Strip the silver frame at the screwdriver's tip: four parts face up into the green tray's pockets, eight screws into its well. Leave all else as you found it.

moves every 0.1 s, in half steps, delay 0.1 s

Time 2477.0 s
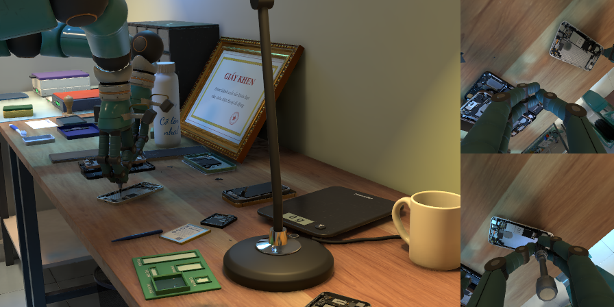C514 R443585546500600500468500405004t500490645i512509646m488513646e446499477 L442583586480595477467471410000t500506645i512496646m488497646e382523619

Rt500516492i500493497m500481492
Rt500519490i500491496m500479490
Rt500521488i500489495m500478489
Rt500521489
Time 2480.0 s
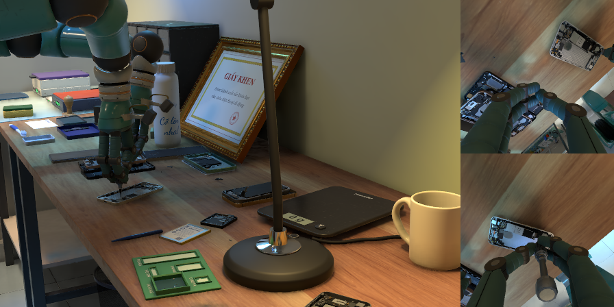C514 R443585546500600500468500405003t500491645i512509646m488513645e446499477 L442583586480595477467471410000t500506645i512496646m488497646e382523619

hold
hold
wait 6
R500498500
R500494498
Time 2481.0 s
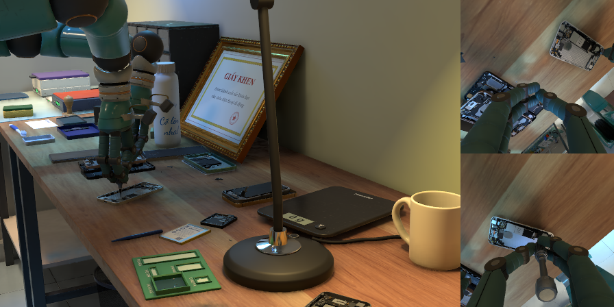C514 R443585546500600499468499405003t500491645i512509646m488513645e446499477 L442583586480595477467471410000t500506645i512496646m488497646e382523619

Rt500518491i500492497m500480491
Rt500514493i500495498m500483492
R500500500
R500502500m500483493
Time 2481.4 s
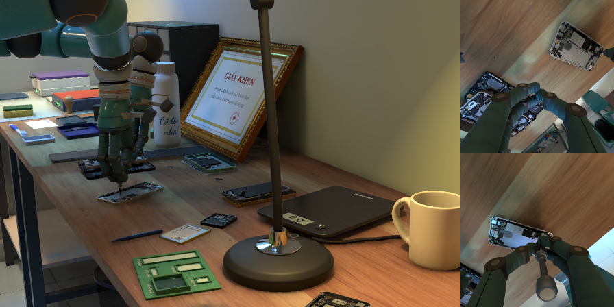C514 R443585546500600499468499405004t500490645i512509646m488513645e446499476 L443583586480595477467471410000t500506645i512496646m488497646e382523619

R500504500
R500504500
R502504500
R500504500
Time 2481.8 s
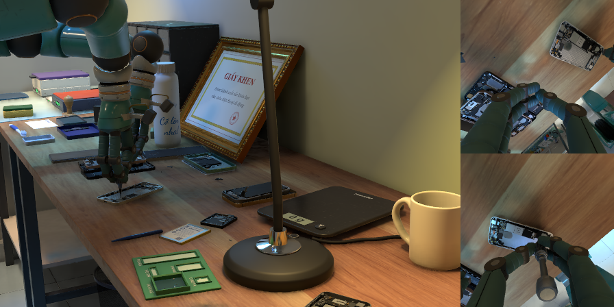C514 R443585546500600500468500405004t500490645i512509646m488513646e446499476 L443583586480595477467471410000t500506645i512496646m488497646e382523619

R500504500t500515493i500494498m500482492
Rt500518491i500492497m500480491
Rt500520490i500490496m500478490
Rt500521489
hold
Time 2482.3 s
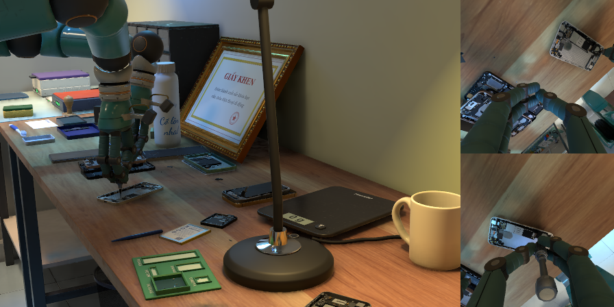C514 R443585546500600500468500405003t500491645i512509646m488513645e446499477 L442583586480595477467471410000t500506645i512496646m488497646e382523619

Rm500478489
hold
hold
hold
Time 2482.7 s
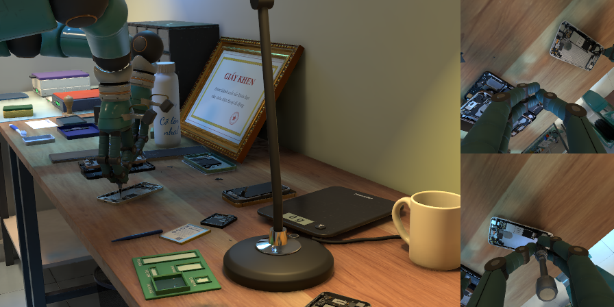C514 R443585546500600500468500405003t500491645i512509646m488513645e446499477 L442583586480595477467471410000t500506645i512496646m488497646e382523619

hold
hold
hold
hold
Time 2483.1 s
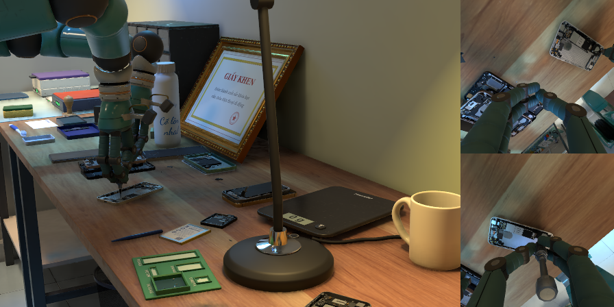C514 R443585546500600500468500405003t500491645i512509646m488513645e446499477 L442583586480595477467471410000t500506645i512496646m488497646e382523619

R500504498
hold
R500502500
R500500500
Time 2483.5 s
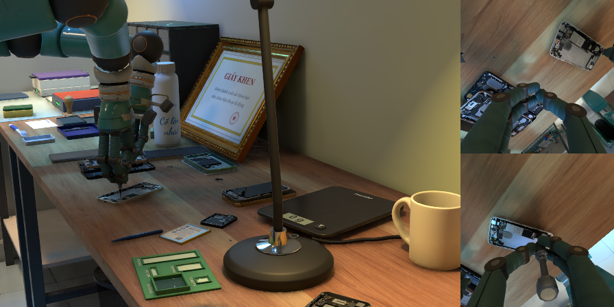C514 R443585546500600500468500405003t500491645i512509646m488513645e446499476 L442583586480595477467471410000t500506645i512496646m488497646e382523619

hold
R500496500t500519490i500491496m500479490
R500494500t500514493i500495498m500483493
R500490500
